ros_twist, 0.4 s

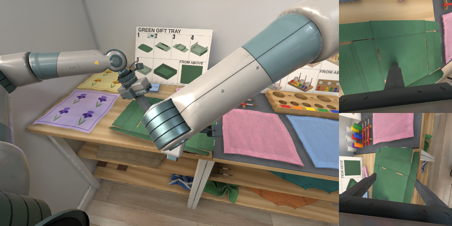R 454 94 65, 64 2 -77, -77 -3 -64, 128. L 533 257 16, 2 -44 -90, 0 -90 44, 0. Base. Head 20 42. Camera 131 29 444, 70 25 -67, 34 -94 0

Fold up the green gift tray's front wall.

right_twist: {linear: {x: 0.001, y: 0.001, z: 0.001}, angular: {x: 0.00, y: 0.00, z: 0.00}}
right_gripper: {position: 0.128}
left_twist: {linear: {x: 0.000, y: 0.000, z: 0.000}, angular: {x: 0.00, y: 0.00, z: 0.00}}
left_gripper: {position: 0.000}
cmd_vel: {linear: {x: 0.000, y: 0.000}, angular: {z: 0.000}}
head: {pan: 0.00, tilt: 0.00}
